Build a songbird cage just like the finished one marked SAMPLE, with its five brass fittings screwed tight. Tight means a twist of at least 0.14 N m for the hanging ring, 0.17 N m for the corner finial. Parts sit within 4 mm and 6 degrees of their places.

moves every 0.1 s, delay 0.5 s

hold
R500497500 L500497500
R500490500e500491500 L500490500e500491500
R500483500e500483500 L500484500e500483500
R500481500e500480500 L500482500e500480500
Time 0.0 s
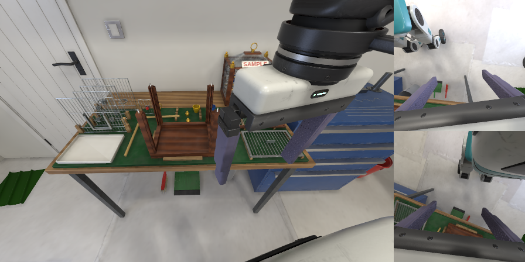C544 R527560283500600500404500470128e600507297 L388566244500600500404500470128e377518173 E483543

R500486500e500483500 L500485500e500483500
R500492500e500490500 L500492500
hold
R500500500
hold
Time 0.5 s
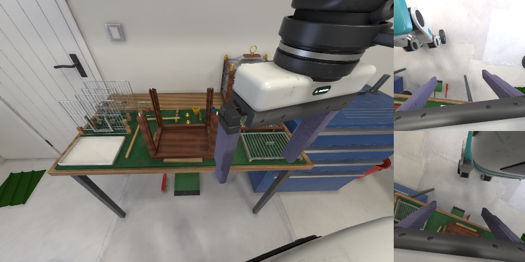C544 R527559283500600500404500470128e600508297 L388565244500600500404500470128e377519173 E483543

L500499500
L500499500500500500460
L500495500500500500460
L500490500500500500460e504490499
L500489500500500500460e506485498
L500489500500500500460e506486498
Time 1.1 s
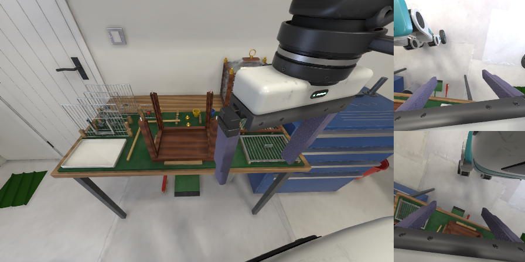C544 R527560283500600500404500470128e600507297 L388566244500600500404500470128e377518173 E483543

L500493500500500500460e504491499
L500498500500500500460e502496499
L500500500500500500460
L500500500500500500481
hold
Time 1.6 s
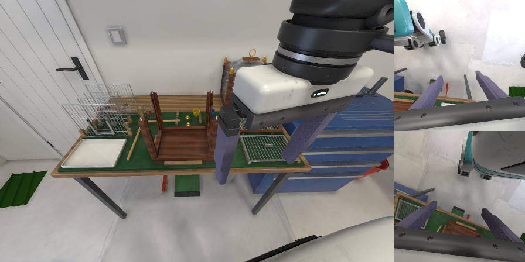C544 R527560283500600500404500470128e600507297 L388563244500600500404500471088e378515173 E483543

hold
hold
hold
hold
L500501500
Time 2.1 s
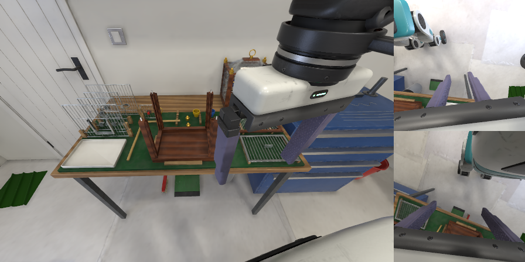C544 R527560283500600500404500470128e600507297 L388561244500600500404500470048e379512172 E483543

L500502500501499499500
L500503501502498497500
L500505502502497496500e495514500
L500507503502497496500e494517501
L501509504502497495500e494518501
L502510506502496494500e493520502
L504510508502496493500e491524505
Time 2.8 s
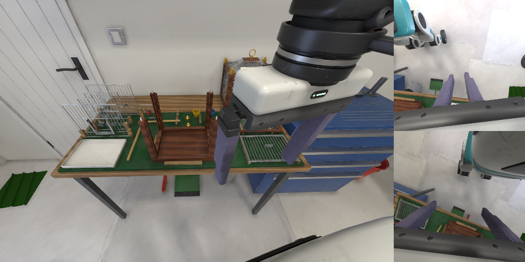C544 R527560283500600500404500470128e600507297 L388562245501600501405501469031e379513172 E483543

L505511511502497493500e491524507
L507512514502499493500e491523511
L510511516502500493500e490525515
L512510518501500494500e491521519
L513508519500501496500e491518523
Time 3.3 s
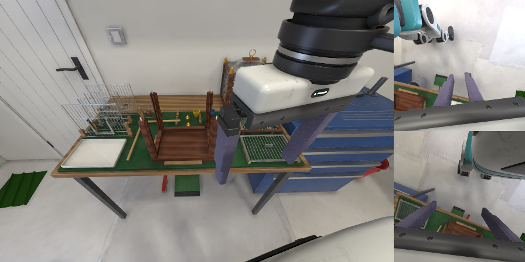C544 R527560283500600500404500470128e600507297 L389566247511599505408512464031e376522172 E483543

L515507520500502497500e492516527
Re500500500 L516505521500502498500e493511529
L516503522499503500500e494506530
Re500498500 L516500523499504502500e495499534
Re500499499 L514500521498504503500e497494532
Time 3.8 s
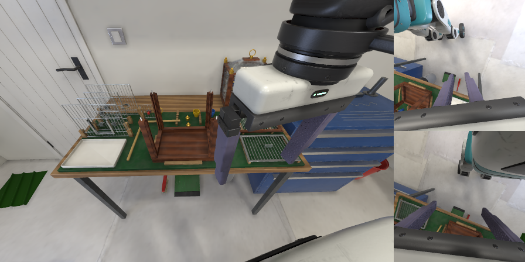C544 R527560283500600500404500470128e600507297 L394572255523597509411525463031e371534179 E483543

L512498518498503505500e499492528
L510496516499502506500e501488527
L507495514499502507500e501487522
L505495512499502507500e503485522
L504495510499501507500e504483519
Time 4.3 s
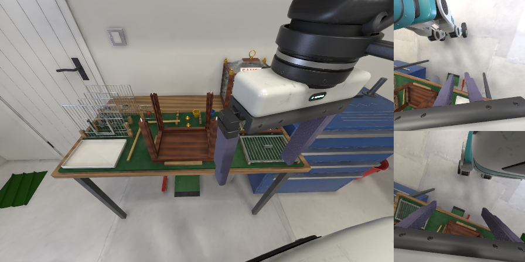C544 R527561283500600500404500470128e600507297 L402574267524597505409524467031e368540196 E483543

L502494508499500507500e504482514
L500494507499500507500e504485513
L499495506500500506500e503489509
L500497504500500504500e503491507
L500498502500500503500e502492503
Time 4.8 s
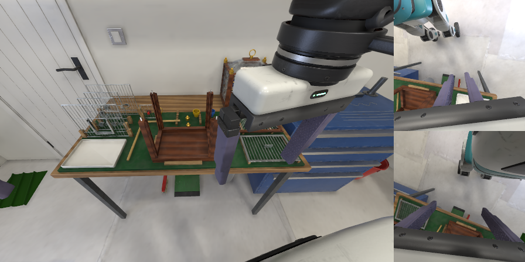C544 R527560283500600500404500470128e600506297 L406571275512599501405512471031e368533210 E483543

L500499501e501497502
hold
hold
hold
B500500496
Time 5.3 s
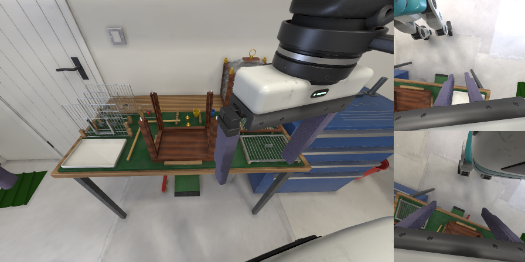C544 R527560283500600500404500470128e600506297 L406569278501600500404501471031e370525216 E483543

B500500490
B500500488
B502500494
B510500499
B522500501
B535500500
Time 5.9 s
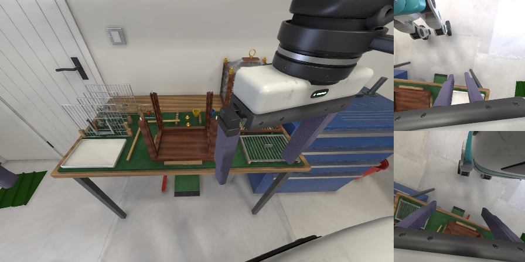C544 R527560283500600500404500470128e600506297 L406569278500600500404500471031e370525217 E483543

L499501503 B546500500
B555500500
B561500500
B563500500
B562500500
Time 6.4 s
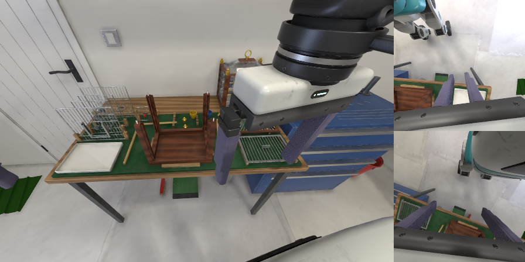C544 R527560283500600501404500470128e600507298 L406568278500600500404500471031e370525217 E483543

B558500500
B552500500
B543500500
B532500500
B519500500
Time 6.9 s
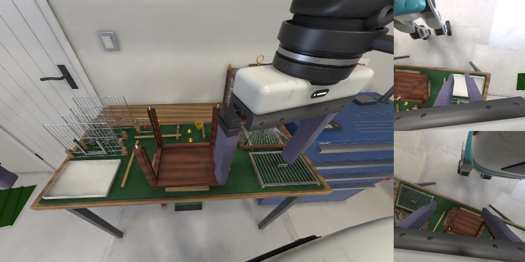C544 R527560283500600500404500470128e600506297 L406569278500600500404500471031e370525216 E483543

B507500498
B500500489
B499500473
R501500500 L501500501 B500500457
B501500444
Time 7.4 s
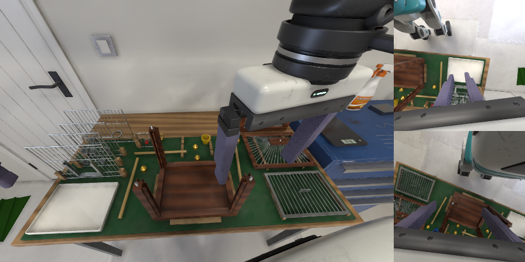C544 R527560283500600500404500470128e600506296 L406569278500600500404500471031e370524216 E483544

L501500501 B501500437
B500500435
B500500439
B500500449
R500500500 B500500463
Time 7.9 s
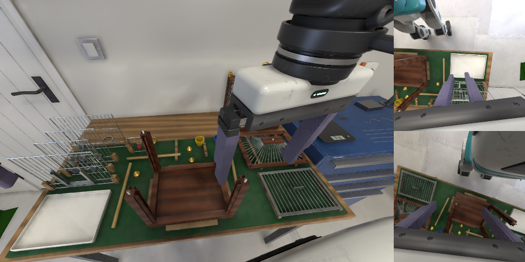C544 R527560283500600500404500470128e600506297 L406569278500600500404500471031e370525217 E483543

B500500480
L499500499
R499500500
hold
hold
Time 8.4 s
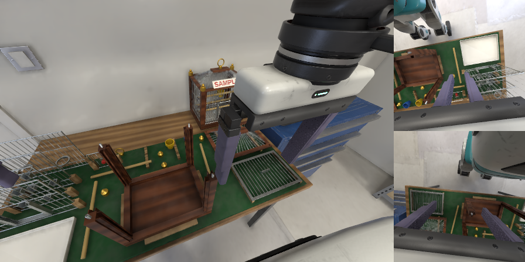C544 R527560283500600500404500470128e600506297 L406568278500600500404500471031e370524217 E483543

hold
E509505
E532518
E561535
E582548
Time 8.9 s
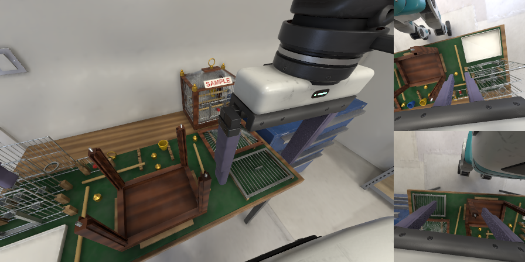C544 R527560283500600500404500470128e600506297 L406569278500600500404500471031e370525217 E483543

E582548
E561535
hold
hold
hold
hold
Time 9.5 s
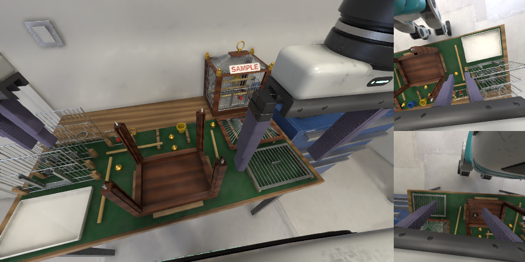C551 R538557277500600500400500491128e612504276 L419566297500600500400500491031e371522245 E495550

hold
hold
R505506502500504500460 L496505497500496500494
R511513505500508500460 L492511494500491500500
R516519508500513500460 L489517491500487500500
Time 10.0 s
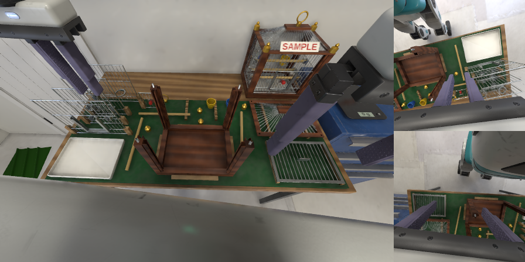C558 R548554270500600500401500512128e620501253 L436563315500600500401500512031e377519274 E507557

R520524510500516500460 L486520489500484500500
R522526511500517500460 L485522487500482500500
R523527511500518500460 L484522487500482500500
R523527512500518500460 L484522487500482500500
R523527512501518499460e511516485 L484523487500482500500
R523527512501518499474e509514485 L484523487499482500500
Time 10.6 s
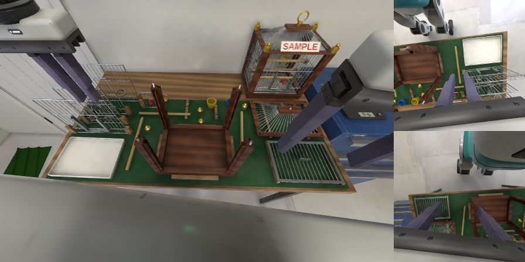C558 R553561272500600500404500526091e623505251 L432569312500600500400500497025e374522270 E507557

R523527511500518499500 L484522487499482500500
R523527511500518500500 L484523487500481500500
R523526511501518500500 L484523488500481500500
R523526511501518499500 L484522487500482500500
R523527512500518499500 L484522487500482500500
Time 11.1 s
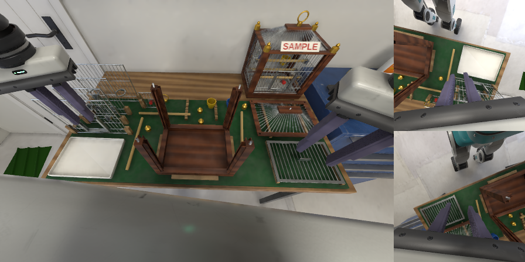C558 R566576279500600500418500557048e631516243 L423581305500600500407500463025e368529258 E507557

R523527512500518500500 L484523487500482500500
R522527512501518500500 L484523487500482501500
R523527511501518499500 L484522488500482501500
R523527511501517499500 L484522488500482500500
R523527511500517500500 L484523487500482500500e501506475
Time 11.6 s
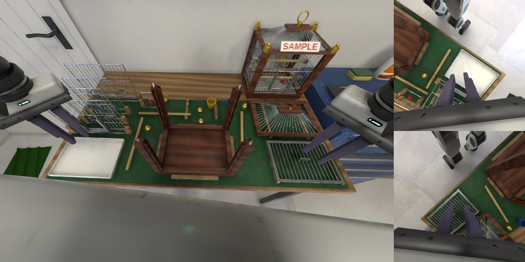C558 R578591285500600500442500581028e635524236 L415593298501600500425500433025e364534244 E507557

R523526512500518500500 L484523487500482500500e501506475
R522525511501517500500 L485522488500482500500e502504479
R520523510501516500500 L485522487500482500500e503502480
R515519507500513500500 L485521487500482500500e503501480
R510512506501508499500 L485520488500483500500e503500482
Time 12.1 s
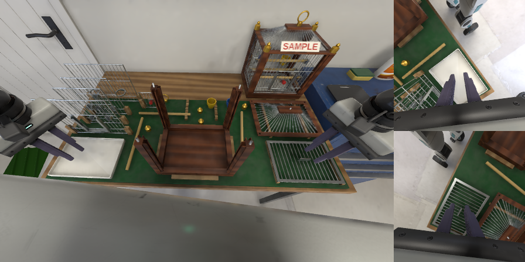C558 R591606291500600500472500596028e636530232 L406606291500600500453500412025e363537230 E507557

R505506504501504499500 L488516492500487500500e502500487
L492511494500492500500e502502492
R500500500 L496505497500496501500e501501497
Le500500499
hold
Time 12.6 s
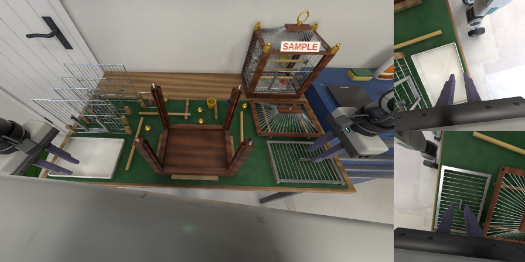C558 R601618296499600499501501600028e636533232 L397618284500600500485500401025e364539218 E507557

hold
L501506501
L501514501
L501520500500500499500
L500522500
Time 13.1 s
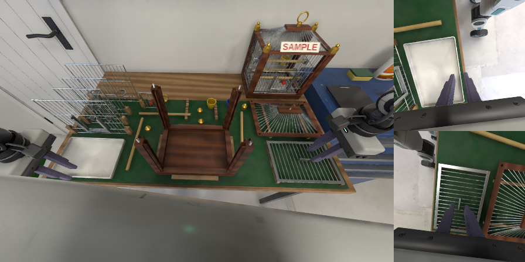C558 R602619297500600500503500600028e636533232 L394623282500600500496500400025e365539215 E507557

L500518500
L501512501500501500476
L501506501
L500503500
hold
